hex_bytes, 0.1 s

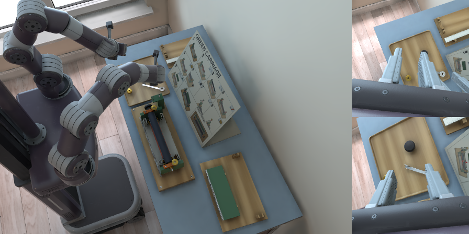R -147 1336 934, -21 81 55, 98 13 17, 52. L -268 1218 989, 10 79 60, 98 2 -19, 31. Base. Camera 1474, -2 88 47, 100 2 0

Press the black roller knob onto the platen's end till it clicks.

84A80793781F87275972F800800800800800800AB7800800800
